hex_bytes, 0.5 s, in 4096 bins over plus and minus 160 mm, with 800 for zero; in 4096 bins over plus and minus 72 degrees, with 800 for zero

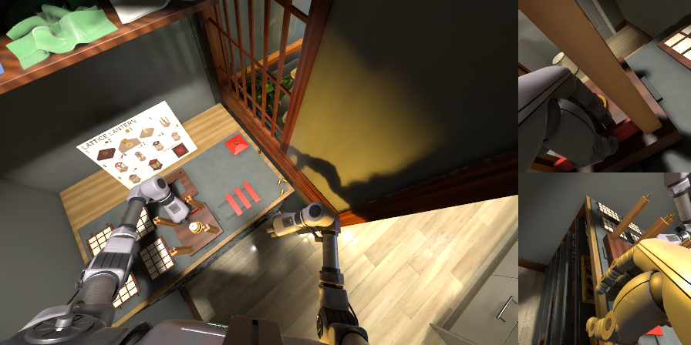R 82 799 43, -15 99 -5, -96 -16 -22, 30, tips 15 24 124, 22 68 126, 5 69 125, -11 41 66, -27 38 60. L -361 877 106, 2 100 -6, -62 5 78, 5, tips 15 -35 123, 21 -54 125, 5 -55 125, -12 -43 56, -28 -40 51. Base. Camera 949, 0 93 36, 100 0 0

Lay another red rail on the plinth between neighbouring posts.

2B986327F8983F77DCBD98018127FE7F88027F98008007F98008008008047F28078157CE2688008008009348008F180A81A6F47FC80070880680282387580C81F858800800800
